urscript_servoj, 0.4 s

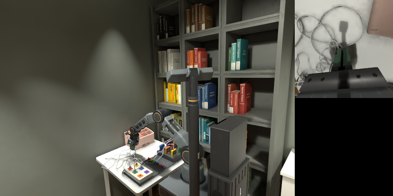R joints -4 42 84 3 37 -10, 641 49 71, 28 5 -96, 21 -98 1, 3. Torso joints 400. Base. Camera -495 832 762, 74 -65 -18, -67 -74 -6
servoj([-0.0722, 0.7378, 1.4669, 0.0574, 0.6490, -0.1795])
rq_move(247)
set_torso([0.400])
set_base([0.000, 0.000, 0.0000])

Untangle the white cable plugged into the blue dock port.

servoj([-0.0414, 0.8124, 1.4552, 0.0921, 0.6627, -0.3214])
rq_move(253)
set_base([0.000, 0.000, -0.0003])
